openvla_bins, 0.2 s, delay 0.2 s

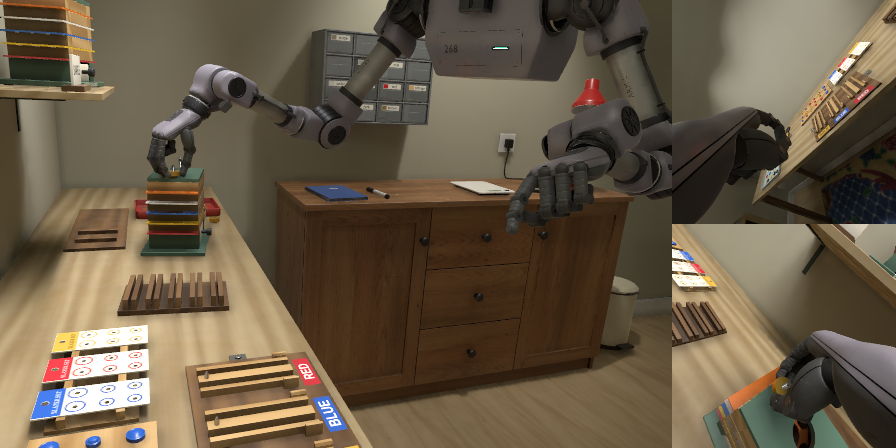R -359 -117 1175, -5 97 26, -80 12 -59, 20, tips 15 29 124, 22 64 125, 5 66 125, -11 40 59, -27 38 53. L 274 20 674, -15 95 -28, 80 28 52, 0, tips 32 -78 94, 26 -110 121, 5 -40 64, -11 -38 59, -27 -36 54. Base. Camera 396, 5 -97 -26

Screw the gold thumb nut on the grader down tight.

127 128 128 123 210 150 14 128 128 128 128 128 128 128 128 128 128 128 128 128 129 127 128 128 128 128 128 128 0 128 128 128 128 128 128 128 128 128 128 128 128 128 128 128 128 128 128
